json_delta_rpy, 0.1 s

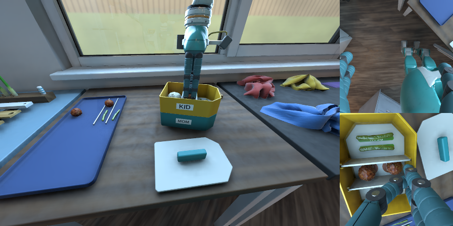R 346 -333 130, -9 12 -99, -54 83 15, 0, tips 0 17 141, 12 20 157, -12 20 157. L 298 239 424, 0 0 -100, 0 -100 0, 126, tips 0 75 145, 12 -74 147, -12 -74 147. Base. Head -46 36. Camera 169 -63 266, 57 -58 -58, -72 -70 0

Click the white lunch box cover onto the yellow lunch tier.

{"right": {"position": {"x": -0.4, "y": 0.0, "z": -4.5}, "thumb": {"thumb_x": 0.0, "thumb_y": 0.7, "thumb_z": -1.9}}}
